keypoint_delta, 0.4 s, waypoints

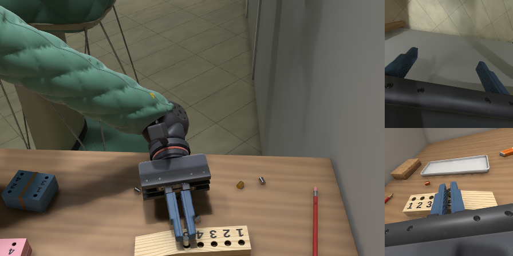R -18 517 379, 18 22 -96, -98 0 -19, 8. L 100 255 1109, 0 100 0, 15 0 99, 110. Camera 564, -1 64 77, 100 1 0

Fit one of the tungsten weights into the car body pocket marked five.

R501506500491500498508500502 L500500500500500501500500501
